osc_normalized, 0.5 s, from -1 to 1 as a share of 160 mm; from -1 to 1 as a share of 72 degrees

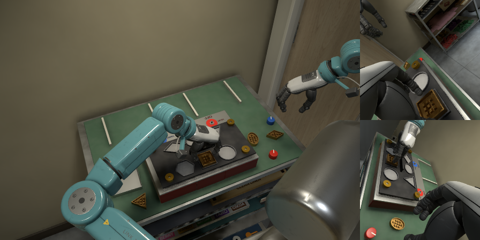R 479 -233 1045, 1 0 -100, 58 81 1, 36, tips 15 21 124, 23 73 125, 6 73 125. L 483 60 955, 0 0 -100, 1 100 0, 31, tips 15 -15 124, 15 -77 126, 6 -44 63. Base. Camera 14 309 1683, 64 -23 -73, -37 -93 -3

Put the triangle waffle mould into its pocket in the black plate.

[0.000, 0.000, 0.000, 0.000, 0.000, 0.000, 0.24, 0.000, 0.000, 0.000, 0.000, 0.000, 0.000, 0.000, 0.000, 0.000, -0.009, 0.256, 0.145, -0.002, -0.001, 0.001, 0.30, 0.000, 0.000, 0.000, 0.000, 0.000, 0.000, 0.000, 0.005, 0.055, 0.000, 0.000, 0.000]
